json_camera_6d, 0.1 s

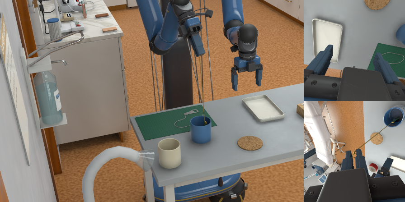R 180 -183 1749, 33 93 -15, -20 22 95, 11. L 388 -67 1918, 8 88 47, -96 19 -20, 94. Base. Camera 1066, -8 -88 -47
{"right": {"position": [0.180, -0.183, 1.749], "rotation": [-0.921, 0.287, -0.263, -0.203, 0.222, 0.954], "gripper": 0.011}, "left": {"position": [0.388, -0.067, 1.918], "rotation": [0.269, 0.440, -0.857, -0.960, 0.193, -0.202], "gripper": 0.094}, "base": [0.000, 0.000, 0.000]}

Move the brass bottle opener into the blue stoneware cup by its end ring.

{"right": {"position": [0.184, -0.141, 1.771], "rotation": [-0.923, 0.282, -0.261, -0.233, 0.130, 0.964], "gripper": 0.007}, "left": {"position": [0.388, -0.067, 1.918], "rotation": [0.269, 0.440, -0.857, -0.960, 0.193, -0.203], "gripper": 0.094}, "base": [0.000, 0.000, 0.000]}
